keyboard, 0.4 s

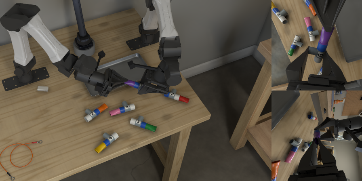R 2 1212 1006, 93 36 -9, 37 -93 8, 11. L 68 1235 987, -35 93 -10, 6 13 99, 45. Camera 2139, 3 78 62, 100 -4 0

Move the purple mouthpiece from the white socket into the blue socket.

R> z22 L> x5
